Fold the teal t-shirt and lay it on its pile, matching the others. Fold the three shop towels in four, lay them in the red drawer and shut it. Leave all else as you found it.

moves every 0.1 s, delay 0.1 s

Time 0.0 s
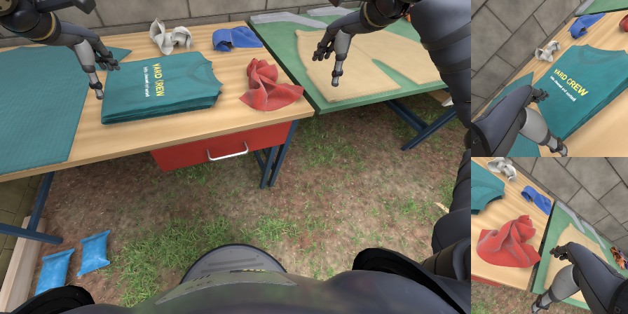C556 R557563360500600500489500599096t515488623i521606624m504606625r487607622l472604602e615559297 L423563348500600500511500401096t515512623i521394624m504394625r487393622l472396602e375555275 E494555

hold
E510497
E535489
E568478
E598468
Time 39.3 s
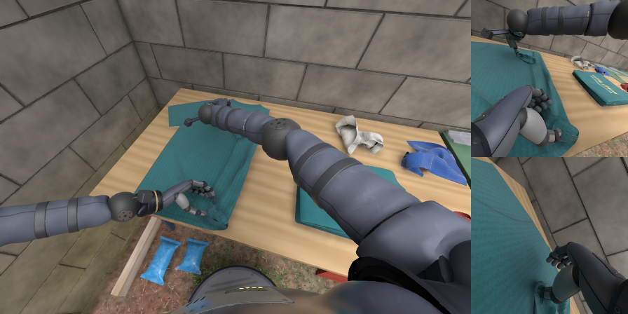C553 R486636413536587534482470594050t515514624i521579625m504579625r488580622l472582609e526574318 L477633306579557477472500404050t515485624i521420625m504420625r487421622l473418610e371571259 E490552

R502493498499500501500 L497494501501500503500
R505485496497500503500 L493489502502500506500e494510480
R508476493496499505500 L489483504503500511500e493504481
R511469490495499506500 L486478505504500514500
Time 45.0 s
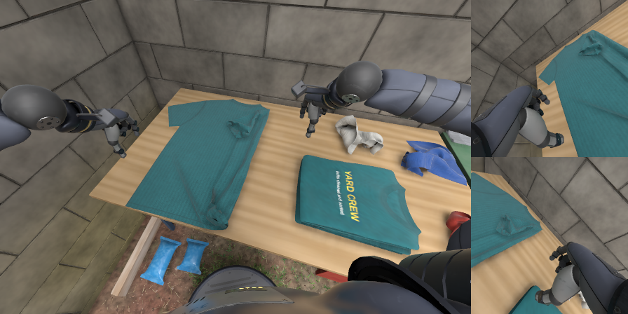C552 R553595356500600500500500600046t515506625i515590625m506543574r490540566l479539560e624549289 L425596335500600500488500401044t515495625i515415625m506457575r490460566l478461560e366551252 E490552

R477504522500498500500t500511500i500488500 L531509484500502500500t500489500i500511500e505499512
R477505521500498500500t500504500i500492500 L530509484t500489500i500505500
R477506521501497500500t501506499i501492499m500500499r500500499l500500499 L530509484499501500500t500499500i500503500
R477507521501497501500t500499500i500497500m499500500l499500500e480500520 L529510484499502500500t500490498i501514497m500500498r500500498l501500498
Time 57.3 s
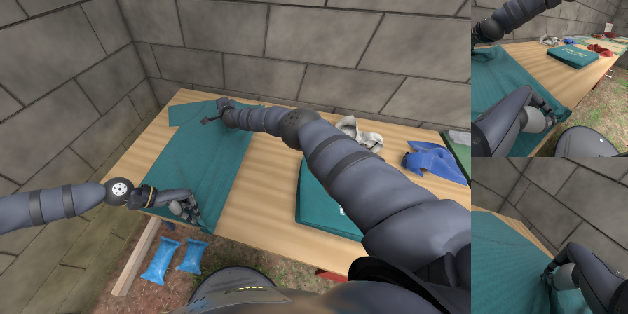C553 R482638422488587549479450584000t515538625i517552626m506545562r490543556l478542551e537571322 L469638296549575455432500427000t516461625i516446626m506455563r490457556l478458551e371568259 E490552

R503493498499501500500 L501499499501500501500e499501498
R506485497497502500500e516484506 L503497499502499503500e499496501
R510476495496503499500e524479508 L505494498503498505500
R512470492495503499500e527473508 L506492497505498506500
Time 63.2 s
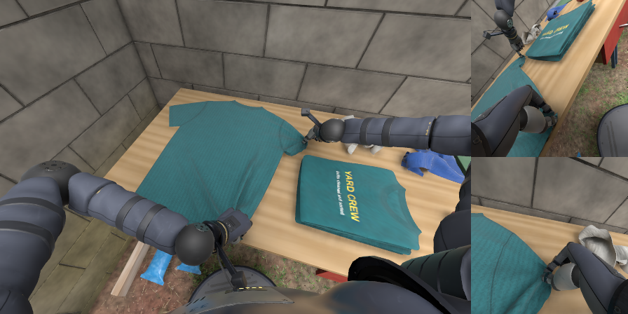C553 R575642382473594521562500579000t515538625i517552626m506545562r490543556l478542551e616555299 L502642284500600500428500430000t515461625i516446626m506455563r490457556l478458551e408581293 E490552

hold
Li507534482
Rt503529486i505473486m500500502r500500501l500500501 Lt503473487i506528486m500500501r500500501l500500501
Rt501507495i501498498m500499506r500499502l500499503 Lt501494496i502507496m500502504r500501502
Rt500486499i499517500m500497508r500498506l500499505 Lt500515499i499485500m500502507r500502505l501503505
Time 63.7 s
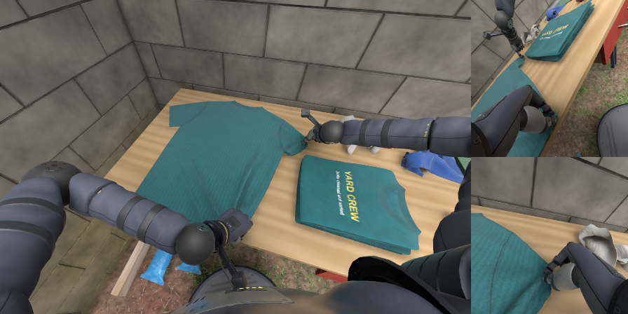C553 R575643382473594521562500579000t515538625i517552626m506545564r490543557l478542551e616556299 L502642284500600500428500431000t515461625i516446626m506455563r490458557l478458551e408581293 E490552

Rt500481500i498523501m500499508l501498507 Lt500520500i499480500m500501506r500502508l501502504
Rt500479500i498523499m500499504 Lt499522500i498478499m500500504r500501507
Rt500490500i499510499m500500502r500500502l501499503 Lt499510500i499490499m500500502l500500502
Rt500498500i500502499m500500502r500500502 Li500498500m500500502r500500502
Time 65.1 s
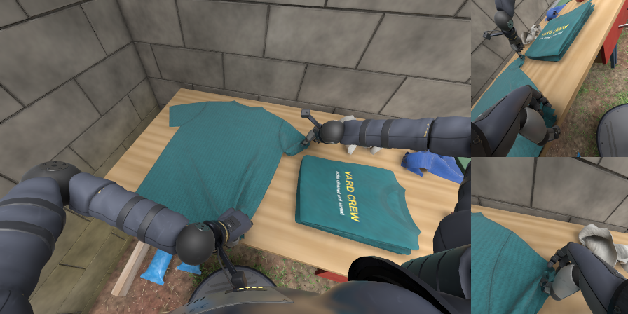C553 R575643382473594521562500579013t516528623i515568624m506543571r490541563l479539557e616556299 L502642284500600500428500431025t515481624i515425626m506456574r490460566l479461559e408581293 E490552

Rm500500497l500501498
Rm500500499r500501499l500501499
Rt500501500m500500501r500501501l500500501
Rt500501500m500500502r500500502
R501496501499500499500m500500503r500500502l500499502 L500497501
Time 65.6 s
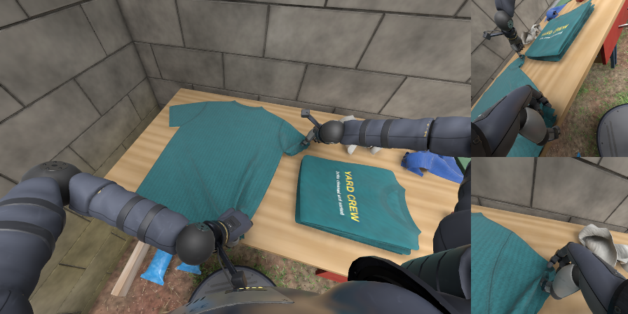C553 R575643382473594521562500579014t515527624i515568625m506543569r490541561l479540555e616556299 L502642284500600500428500431025t515481624i515425626m506456574r490460566l479461559e408581293 E490552

R502491501498499498500r500500502 L500492503500501500500
R503484501497498496500t500499500m500500502l501500502 L500486506500502500500
R504479502496497495500t499492500i499505500m500500502r500500502l500500502 L500481508500503500500
R506477504496496493500i499506500m500500502r500500502l500500502 L499478510500503500500
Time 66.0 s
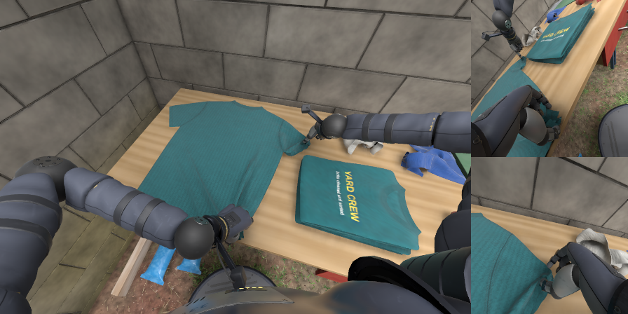C553 R576638382477596517560500580014t515527624i515569625m506543571r490541564l479539558e616553299 L502638286500600500426500432025t515481624i515425626m506456574r490460566l479461559e408578294 E490552

R507478505495494491500m500500502 L498479510500502500500
R508478506494493491500i500502500r500499501 L497479510500502500500e494475504
R509479507494493491500e499493501 L495479511500502500500e491474502
R509481507495493491500e498496502 L494481511500502500500
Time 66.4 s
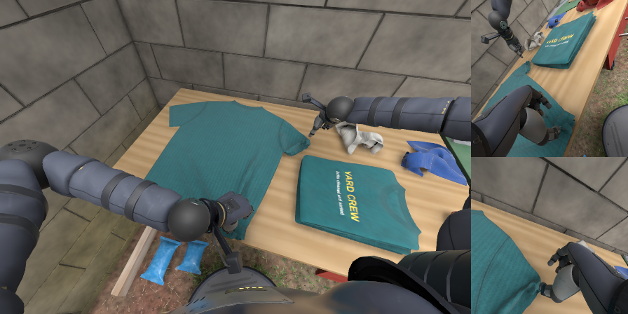C553 R580628384488599508553500585024t514520624i515574625m506543574r490540566l478539559e616548299 L501628290500600500424500435025t515481624i515425626m506456574r490460566l479461559e405569296 E490552

R509484506495494492500 L493484510500502500500
R507487506496495494500 L494488508
R506491504497496495500 L496491505499501500500
R504495502 L497495503
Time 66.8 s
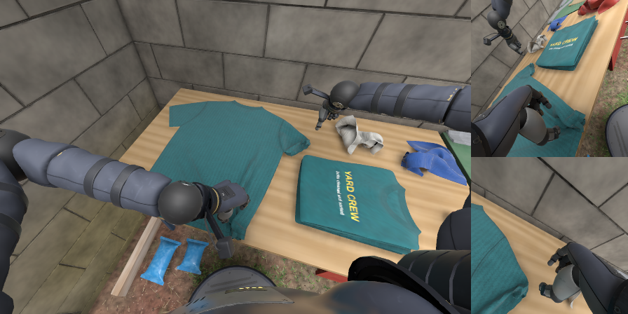C553 R584622387498600501545500589024t514520624i515574625m506543574r490540566l478539559e615546300 L499622294500600500422500437025t515481624i515425626m506456574r490460566l479461559e401561295 E490552

hold
hold
R498502498500499500500t501501500i500498500 L502502497500497500500t500499501i499502500
R497505496500498500500t501503500i501496500 L505505494500493500500t500498500i500504499
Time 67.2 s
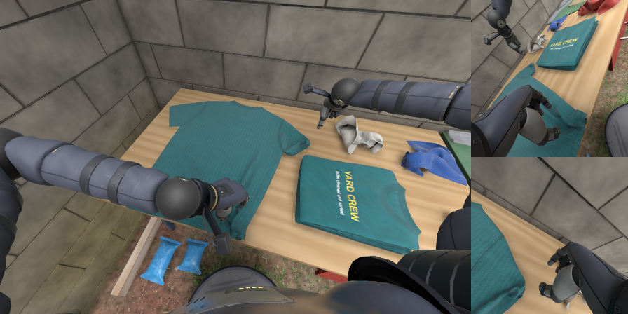C553 R585621387500600500544500590024t514520624i515574625m506543574r490540566l478539559e615545300 L498621295500600500423500437025t515481624i515425626m506456574r490460566l479461559e400559294 E490552

R496508493500496500500t501509499i501491498m500500498r500501498l501500499 L508508491500489500500t501491499i501510498m500500498r500500498l500500499
R495511492500495500500t500502500i500497499m500501500r499500500l501500500 L510510489501487500500t500499500i500501500m500500501r501500500l500500501
R495513492500495500500t499498501i499503501m500500501r500500501 L510511489501485500500t500501500m500500501r500500501
R494514493500495500500i499505501m500500502l500500501 L508513490500485500500m500500501r500500501
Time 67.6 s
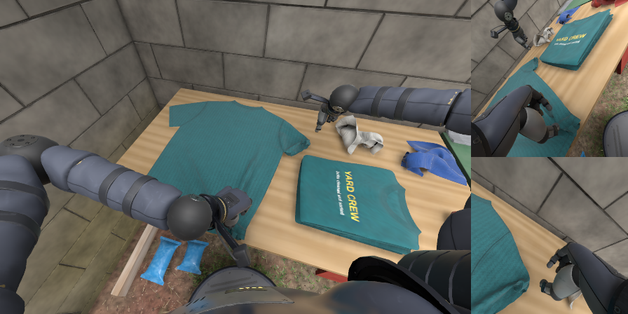C553 R582625384500600500538500592016t515525624i516568624m506543573r490540565l479539559e616546299 L502625291500600500435500424018t515477624i515430625m506457574r490460565l479461559e407567297 E490552

R495514494500495500500t500497500 L507514491500485500500e526523504
R496515494500495500500t500499500 L506514493500485500500e525520503
R497515495500495500500 L504515494500485500500
R498516497500495500500 L503516495500486500500
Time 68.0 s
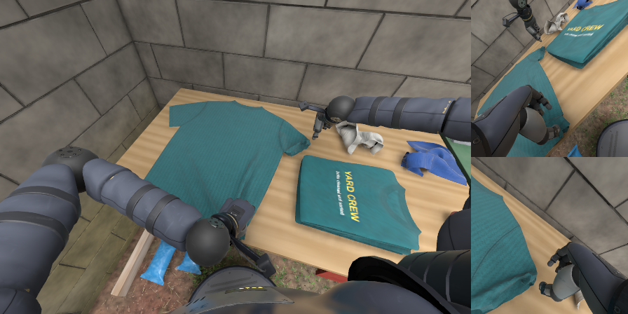C553 R581631381500600500531500595022t515521624i515572625m506543574r490540566l479539560e616548299 L505631287501600500454500411021t515479624i515428626m506456574r490460566l479461560e418577299 E490552

R499517498 L502517496500490501500
R499518498 L501518498500495501500
R499517499 L500517499500498500500
R500515499 L500516499500499500500
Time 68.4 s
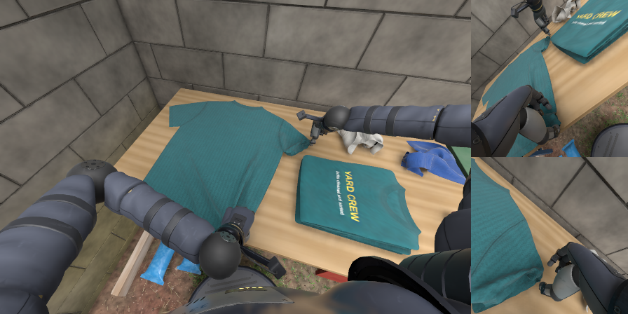C553 R580639380500600500528500596022t515521624i515572625m506543574r490540566l479539560e616551299 L506638286500600500466500406021t515479624i515428626m506456574r490460566l479461560e423585297 E490552

R500511499 L500512500e502504498
R500508500 L500508499500499500500e502501500
R500505500 L500504500e501501500
hold
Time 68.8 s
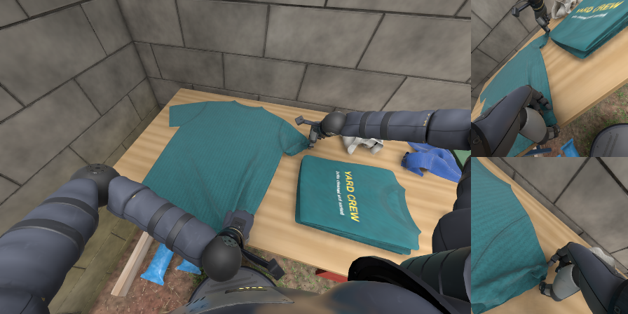C553 R580644380500600500528500596022t515521624i515572625m506543574r490540566l479539560e614554301 L506643286500600500467500405021t515479624i515428626m506456574r490460566l479461560e424588296 E490552

hold
L500500499
Rt500505500i500497500 Lt500496500i500505500
R499499500t500506500i500496500 Lt500495500
R498499501i500496500 Li500506500
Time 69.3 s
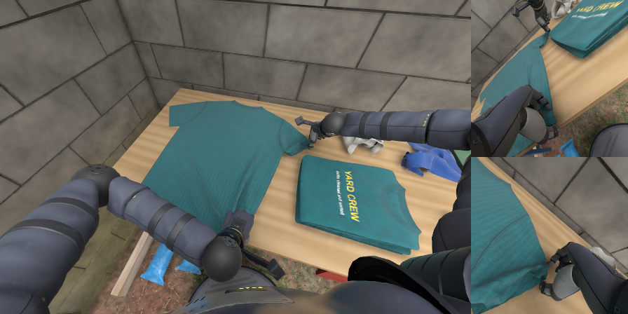C553 R580644380500600500528500596019t515523625i515571625m506543574r490540566l479539560e614554301 L506643286500600500467500405018t515477624i515430626m506457574r490460566l479461560e424588296 E490552

R497500501t500505500i500496500 Lt500496500i500506500
R497500501t500505500i500496500 Lt500497500i500506500
Ri500496500 Lt500497500i500506500
Rt500504500i500495500 Lt500496500i501506500
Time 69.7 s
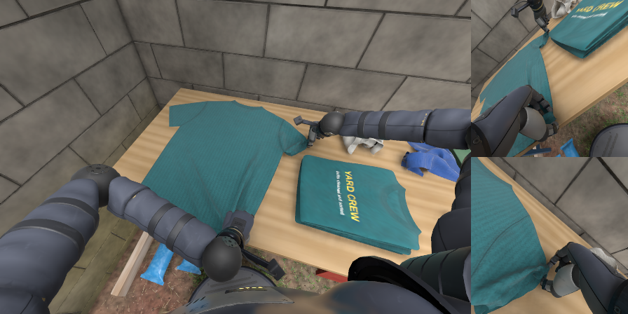C553 R579644381500600500528500596010t515530625i515567625m506543574r490540566l479539560e614554301 L506643286500600500467500405010t515472624i515437626m506457574r490460566l479461560e424588296 E490552

Rt500505500i500495500 Lt500496500i501506500
Ri500495500 Lt500496500i501507500
Rt500505500i501495500 Lt500496500i501507499
Rt500505500i501495500 Lt500496500i501507499
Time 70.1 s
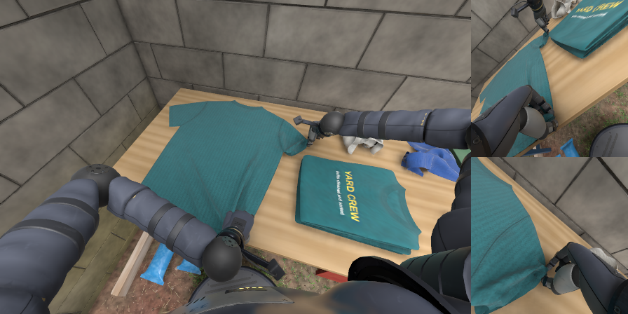C553 R579644381500600500528500596003t515534625i515561626m506543574r490540566l479539560e614554301 L506643286500600500467500405002t515468624i516444626m506457574r490460566l479461560e424588296 E490552

Rt500505500i501495500 Lt500496500i501506499
Rt500505500i500495500 Lt499495500
Rt500506500i500494500 Lt500495500i501505499
Rt500507499i501493499 Lt500493500
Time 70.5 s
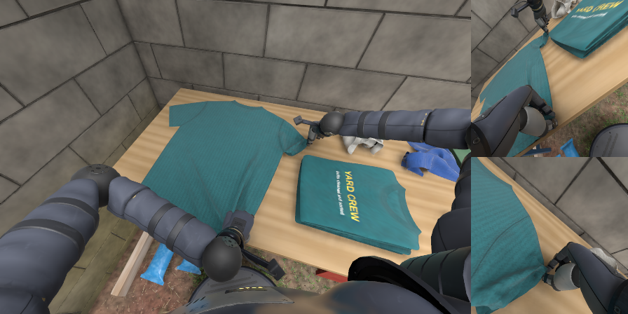C553 R579644381500600500528500596000t515539625i516557626m506543574r490540566l479539560e614554301 L506643286500600500467500405000t515465625i517448626m506457574r490460566l479461560e424588296 E490552

Rt500508499i501492498 Lt500492499
Rt501509497i502490497 Lt500490497i500508497l500500499
Rt502521491i504478491m500500497r500500498l500500498 Lt502478491i503521491m500500497r500500497l500500498
Rt504532484i507467484r500500497 Lt504468485i506532483l501500497
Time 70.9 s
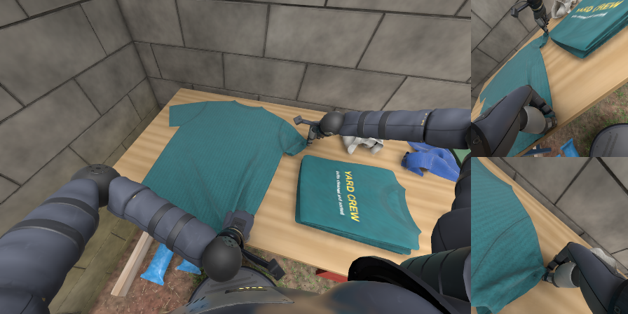C553 R579644381500600500528500596000t515539626i516555627m506543574r490540566l479539560e614554301 L506643286500600500467500405000t515463625i516448626m506457574r490460566l479461559e424588296 E490552

Rt504536482i507464481m500500497l501500497 Lt504465483i507534481m500500497r500500497
Rm500500497r500500497 Lm500500497r500500497l501499497
Rm500500497r500500497l501501497 Lm500500497r500500497
Rm500500497 L500499500m500500497r500500497l500500498
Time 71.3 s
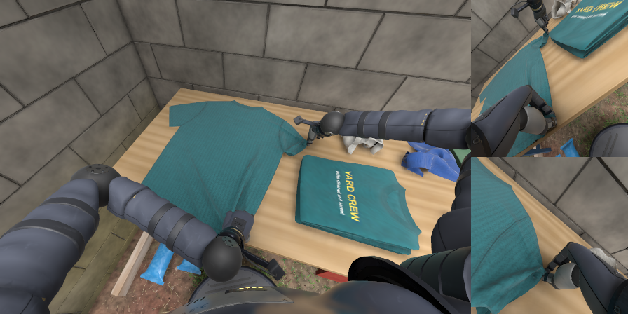C553 R579644381500600500528500596000t515539626i516554626m506543570r491540562l479539556e614554301 L506643286500600500467500405000t515463625i517448626m506456570r490460562l479460556e424588296 E490552

R501498499500501500500m500500497r500500497l500500498 L501497500500502500500m500500497r500500497l500500498
R502495500m500500497l500500498 L502494500500504500500m500500497l500500498
R504492501500502500500m500500497r499500497l500500498 L502491499500505500500m500500497r500499498l500499498
R505491501500503500500m500500497r499501498l500501498 L503489498501506500500m500500497r500499498l500499498
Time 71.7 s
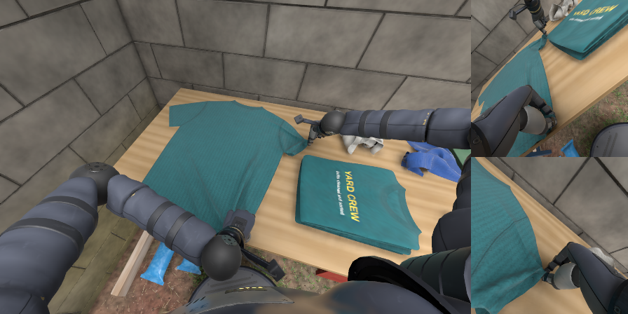C553 R580642381500600500529500596000t515539626i516554626m507543566r491540559l479540553e614553301 L506641286500600500464500407000t515463625i517448626m506456566r490460559l479460553e424587297 E490552

R504491502500503500500m500501498 L504489498501507500500m500499498
R504491503500503500500m500501498r500501499l500501499 L505489497500508500500t504465483m500499498r499499499l500499498
R505490504500504500500m500501499r500501499l500501499 L506489498499509500500m500499499
R505490505500505500500m500501499e498493501 L506490498500509500500r500499499
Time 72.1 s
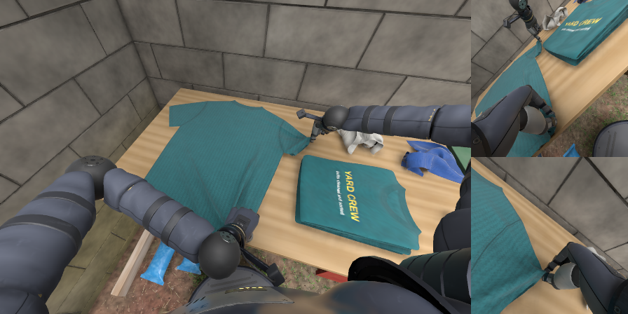C553 R582638382500600500534500594000t515539626i516554626m507544563r490541557l478541552e615552300 L508637285500600500453500412000t515463625i517448626m506455563r490459557l478458551e424583298 E490552

R504492505500505500500r500501499 L505491497500509499500r500498499
R504494505500504500500r500501499 L504493497500508499500
R503495504r500502499 L503495498500505500500e501492503
R501496503500501500500 L503497499500503500500e503493503
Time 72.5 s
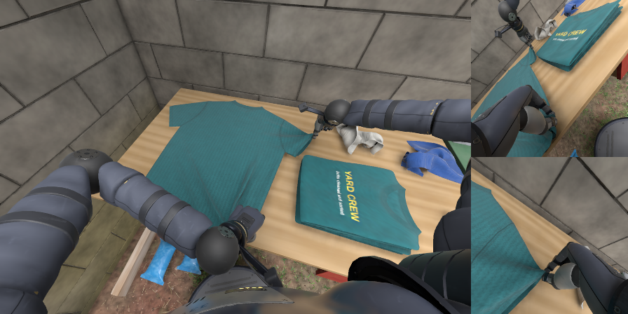C553 R584635384500600500540500592000t515539626i516554626m507545563r490542556l478542551e614550301 L510633284500600500443500418000t515463625i517448626m506455563r490457556l478458550e423579300 E490552

hold
hold
R500500500
L500499500
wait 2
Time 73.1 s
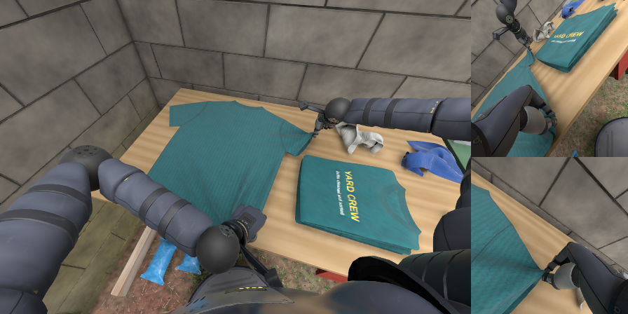C553 R584634385500600500540500591000t515539626i516554626m507545563r490543556l478542551e614550301 L511633284500600500441500419000t515463625i517448626m506455563r490457556l478458550e424578300 E490552

hold
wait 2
R500499500 L506501497500504500500
R499497500 L513503494500508500500
R497495501 L518504493500512501500
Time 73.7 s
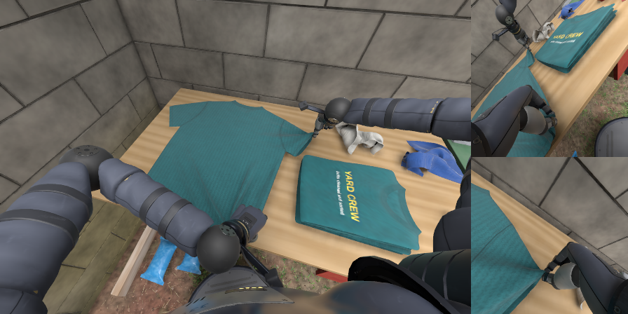C553 R584634385500600500540500591000t515539626i516554626m507545563r490543556l478542551e614550301 L512633283501600500439500420000t515463625i517448626m506455563r490457556l478458550e425577301 E490552

R494493502 L519503492500514500500
R491490502500499500500 L512500495499510499500
R489488503500498500500 L502498499499504499500
R484485504500497500500 L495496502499501498500
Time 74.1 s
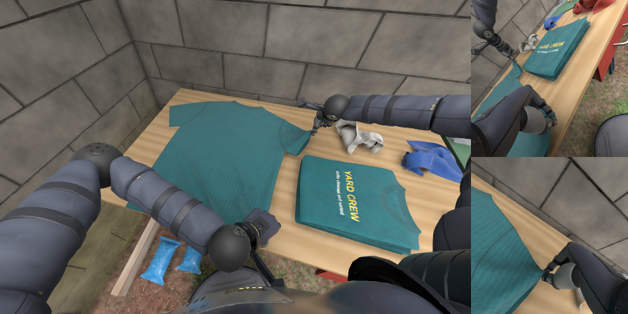C553 R581632385500600500540501592000t515539626i516554626m507545563r490543556l478542551e613549302 L519634280500600500427500432000t515463625i517448626m506455563r490457556l478458550e429577302 E490552

R480483505500496500500 L492495502498500498500
R477481507500496500500 L489493503498499498500
R475480508500497500500 L488492503498499498500
R474479507500497500500 L487491504e482489498
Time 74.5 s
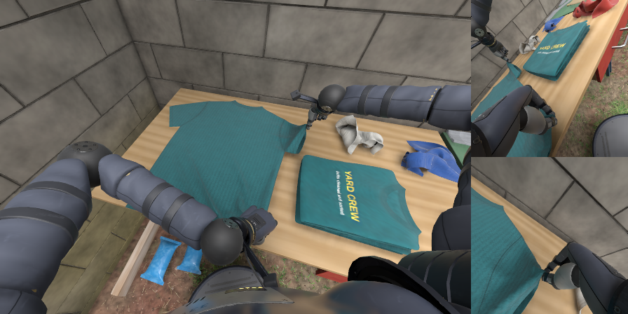C553 R573624388500600500535500594000t515539626i516554626m507545563r490543556l478542551e611546304 L516632281503600497427500432000t515463625i517448626m506455563r490457556l478458550e423575301 E490552

R473478507500496500500 L487491504498499499500e482488498
R473479508500496500500 L487491504498499498500e481491495
R474480508500496499500 L488492503498499498500e481492495
R475480507501496498500 L489494503498499498500
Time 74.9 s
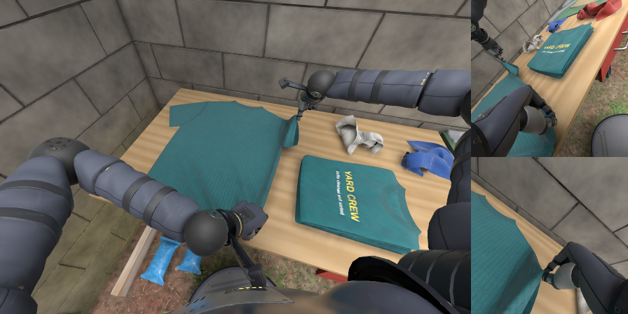C553 R562615391500600499530501595000t515539626i516554626m507545563r490543556l478542551e605543309 L511628283505600495427500431000t515463625i517448626m506455563r490457556l478458550e415571300 E490552

R476481506501496498500 L490494503497500498500
R476482506502496497500 L490494503497500497500
R476481507502496496500 L490495504497500497500
R476482507502496496500 L490496503496500497500
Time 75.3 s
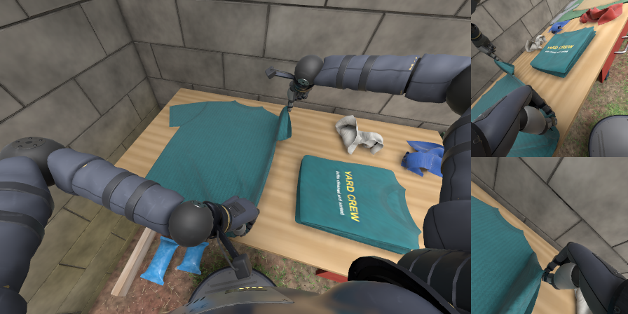C553 R551607394503600501524498597000t515539626i516554626m507545563r490543556l478542551e598539313 L506625284509599491428500431000t515463625i517448626m506455563r490457556l478458550e407568297 E490552

R476482506502495496500 L490495503497500497500
R476482506501495496500 L490495503497500497500
R477482506501496496500e479489508 L491495503497500497500
R479484505502496496500e481488506 L492496502497500497500
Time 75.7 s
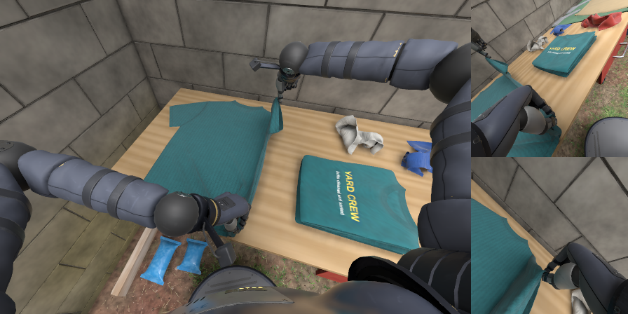C553 R541599397509599504517494598000t515539626i516554626m507545563r490543556l478542551e590535317 L502623285514598486428500431000t515463625i517448626m506455563r490457556l478458550e399566292 E490552

R481487505502496497500e484492505 L493497502497500497500
R486490504501498498500 L495498502
R491493502500499499500 L496498502499500499500
R496496501500499499500
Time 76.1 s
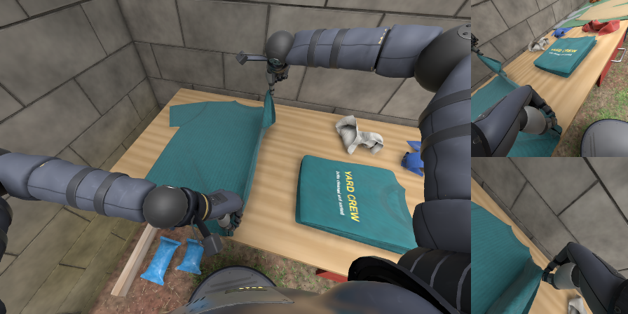C553 R533593399514599507512492599000t515539626i516554626m507545563r490543556l478542551e583532319 L499622286517597482428500431000t515463625i517449626m506455563r490457556l478458550e393564289 E490552

hold
hold
hold
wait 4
R495504501501499500500 L498502500499500499500
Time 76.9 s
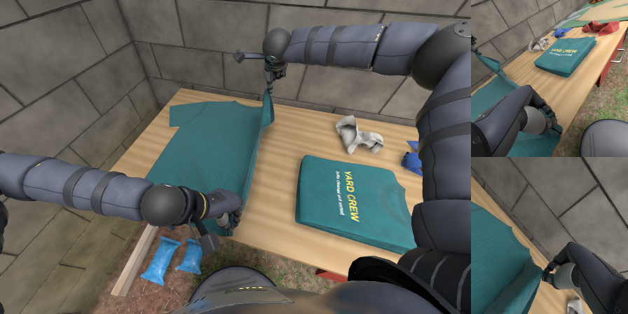C553 R532592400515599507511491599000t515539626i516554626m507545563r490543556l478542551e582531319 L499621286518597482428500431000t515463625i517449626m506455563r490457556l478458550e392563288 E490552

R490508502502498499500 L495504501497500498500
R484513504503497498500 L492506502496500496500
R480515505504496497500 L490507503495500495500
R478517505505495497500 L490508504495500495500
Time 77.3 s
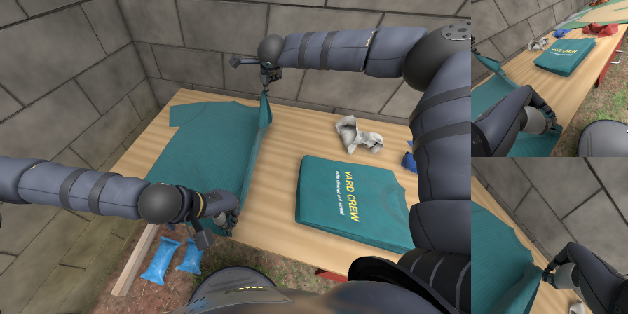C553 R528595401516598510508489599000t515539626i516554626m507545563r490543556l478542551e579533321 L497623287521595478428500431000t515463625i517449626m506455563r490457556l478458550e389564285 E490552

R479517505505495497500 L490508504495500495500
R480518505504495497500 L491508503495500495500
R479518505504495497500 L491508503495500495500
R479518505505496497500 L490508503495500495500
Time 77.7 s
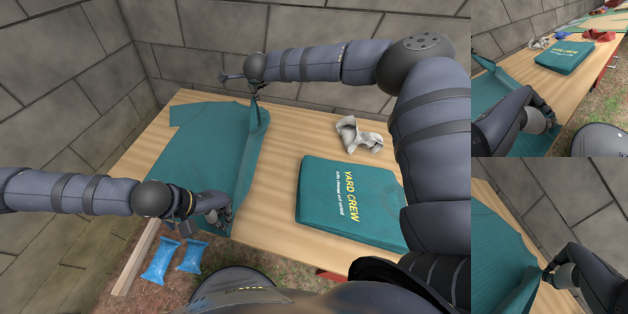C553 R519603403520596518500482598000t515539626i516554626m507545563r490543556l478542551e571537324 L493626288528591471428500431000t515463625i517449626m506455563r490457556l478458550e383564279 E490552

R479518505505496497500 L490508503495500495500
R480519505504495498500 L491508503494500495500e497489498
R481518505504495498500 L491508503494500495500
R481519505505497498500 L491508502495501496500
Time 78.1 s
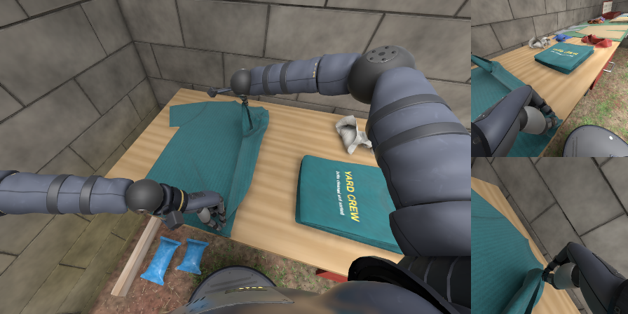C553 R509611406523594525492476597000t515539626i516554626m507545563r490543556l478542551e563543326 L489630289535586463428500431000t515463625i517449626m506455563r490457556l478458550e380561277 E490552

R480519504505497499500 L491508503495500496500e500491501
R480519504505497499500 L491508504495500496500e498501497
R481519505505497498500 L491508503495500495500e496509493
R481519505505497499500 L492508503495500495500
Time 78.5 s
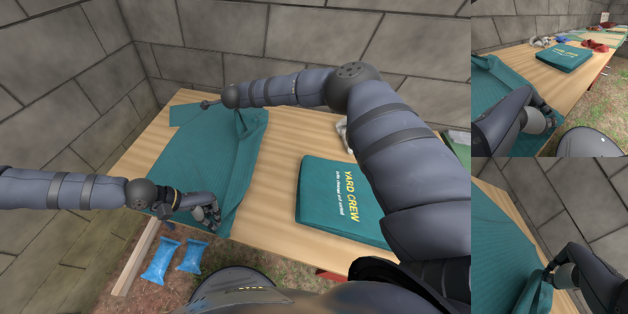C553 R501620409523591533487469594000t515539626i516554626m507545563r490543556l478542551e553550327 L485633290541581457428499431000t515463625i517449626m506455563r490457556l478458550e380558276 E490552

R481519505505497499500 L492507503495500495500
R481519505505498499500 L491507502495500495500
R481520505505498499500 L491508502496500495500
R484518505505497499500 L493507502496500496500
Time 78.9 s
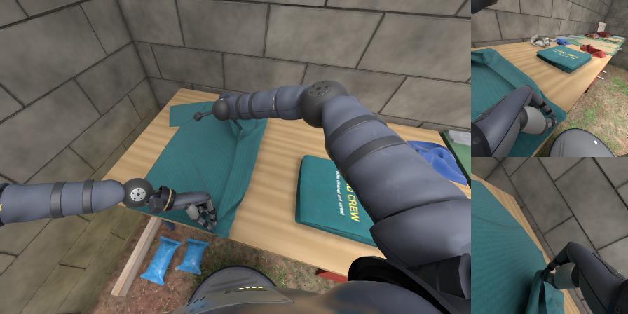C553 R492628411524588540482463591000t515539626i516554626m507545563r490543556l478542551e543558326 L482636292547574451428500431000t515463625i517449626m506455563r490457556l478458550e376568269 E490552

R486515504504497499500 L494506502496500496500
R490511503 L496505501497500497500
R493508501502499500500 L497503500498500498500
L499501500
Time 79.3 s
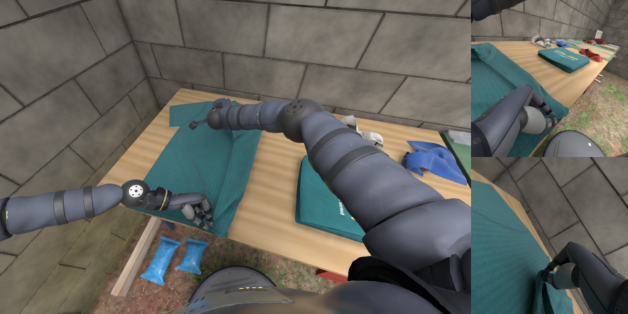C553 R486635413524586545479459589000t515539626i516554626m507545563r490543556l478542551e535566323 L479639292551568447428500431000t515463625i517449626m506455563r490457556l478458550e375575264 E490552

R499501500
R500500500
L500500500
hold
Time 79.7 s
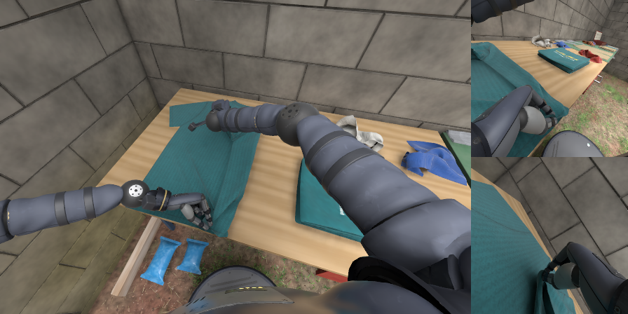C553 R485636413523585547478458588000t515539626i516554626m507545563r490543556l478542551e534567323 L479639292551567447428500431000t515463625i517449626m506455563r490457556l478458550e375576263 E490552

hold
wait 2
R499502501e499507499 L499501500499500499500
R499505502501500499500e497512497 L498503500
R498508502502501499500e493513494 L498505500498500499500
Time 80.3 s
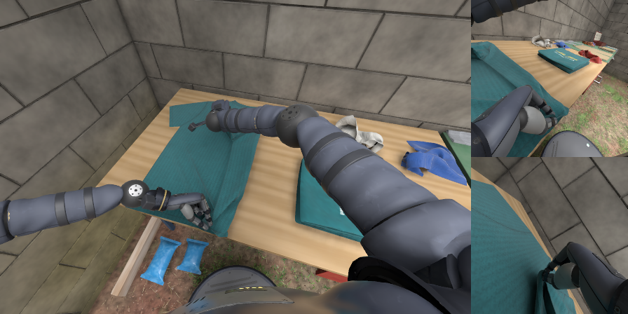C553 R485637414524585547478458588000t515539626i516554626m507545563r490543556l478542551e534568322 L478639292552566446428500431000t515463625i517449626m506455563r490457556l478458550e375576263 E490552

R497509502502501499500e490515493 L497505499498500498500
R497508502502500499500e491515494 L497505499498500497500
R498507502502500499500e491513494 L497505500498500498500
R499506502e491510494 L498504500498500499500
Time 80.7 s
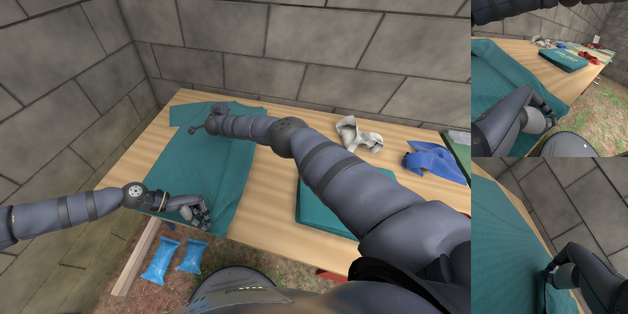C553 R484640415525583549478456587000t515539626i516554626m507545563r490543556l478542551e530575320 L477641292554563444428500431000t515463625i517449626m506455563r490457556l478458550e375579261 E490552

R499504501501501500500e493508495 L499502500
hold
R500501500
hold
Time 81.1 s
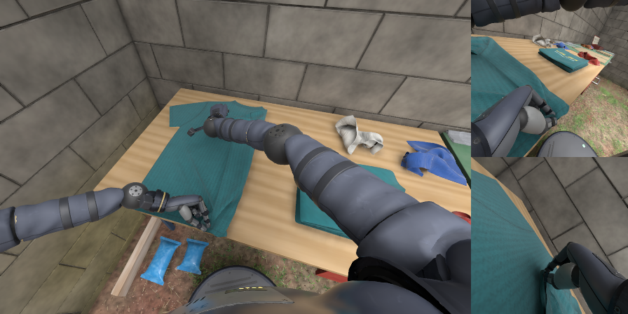C552 R483642415526583550479455587000t515539626i516554626m507545563r490543556l478542551e528578318 L477642292554562443428500431000t515463625i517449626m506455563r490457556l478458550e375580261 E490552

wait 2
Rt503531485i506470485m500500501r500499501 Lt504470486i506528485m500500501r500500501l500500501
Rt501512494i502489494m500499505r500498504l500499501 Lt502488494i502509495m500501505r500500503l500501503
Rt500490499i499510499m500499507r500497508l501498505 Lt501508499i499485501m500500506r500502508l500501505
Rt500484499i499517499m500498509r500499505l501498508 Lt500514500i498481500m500502508r500502508l501502505
Rt500482500i499518500m500500503r500500503 Lt500517500i498480499
